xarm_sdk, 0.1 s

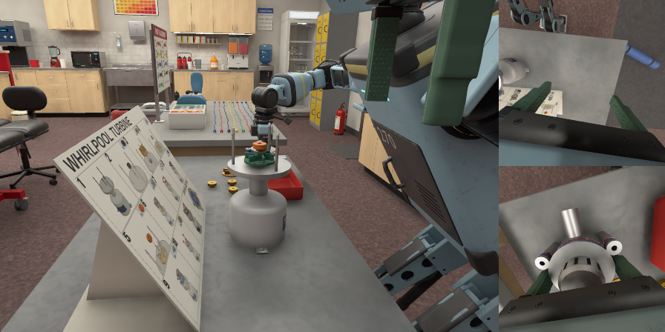R 396 -414 38, 0 0 -100, -14 99 0, 91. L 295 418 348, 0 0 -100, 0 100 0, 110. Base. Camera 408 682 375, 3 -95 -32, -100 -4 1
right.set_servo_cartesian([396.4, -414.1, 38.4, -180.0, 0.2, -171.9])
right.set_gripper_position(702)
left.set_servo_cartesian([294.7, 417.6, 348.0, 180.0, 0.0, -179.9])
left.set_gripper_position(850)
base.move(0.0, 0.0, 0.0)

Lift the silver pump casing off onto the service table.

right.set_servo_cartesian([396.6, -414.1, 41.4, -180.0, 0.2, -171.8])
right.set_gripper_position(624)
left.set_servo_cartesian([294.7, 417.5, 347.9, 180.0, 0.0, -179.9])
